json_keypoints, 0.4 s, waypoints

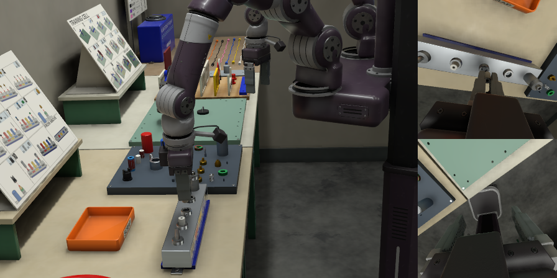R 351 -79 155, 0 0 -100, 0 -100 0, 94. L 233 544 80, 6 -11 -99, 49 -86 12, 12. Base. Camera -443 1526 648, 49 -80 -35, -86 -50 -6
{"right": {"points": [351.3, -79.2, 275.4, 351.1, -22.4, 155.3, 351.1, -136.4, 155.5]}, "left": {"points": [226.7, 557.1, 199.4, 241.3, 530.0, 82.3, 225.4, 557.9, 78.3]}, "base": [0.0, 0.0, 0.000]}

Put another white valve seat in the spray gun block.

{"right": {"points": [351.8, -80.1, 275.1, 351.5, -23.3, 155.0, 351.5, -137.3, 155.2]}, "left": {"points": [225.1, 558.7, 193.5, 236.5, 537.6, 75.5, 226.6, 554.9, 73.1]}, "base": [0.1, 0.0, 0.000]}
